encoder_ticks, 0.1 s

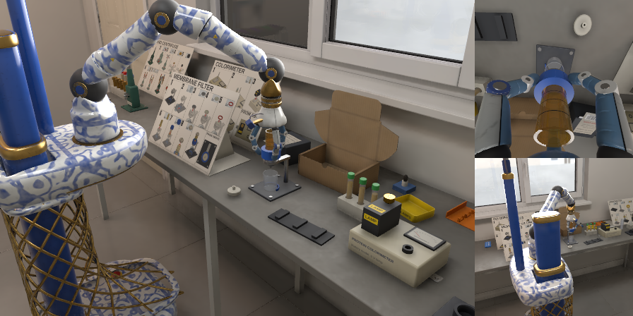R joints 50 47 6 77 -5 56 -110, 446 -406 138, 0 0 -100, 40 92 0, 53, tips 0 -34 146, 30 16 146, -30 18 146. Torso joints 536. Base. Camera -352 -1303 689, 54 72 -43, 79 -61 -3
2615,2585,2113,2921,1987,2689,801,53,0,-34,146,30,16,146,-30,18,146,536,0,0,2048

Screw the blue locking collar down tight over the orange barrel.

2563,2585,2033,2916,2050,2694,1103,38,0,-15,139,4,3,134,-5,2,134,536,0,0,2048
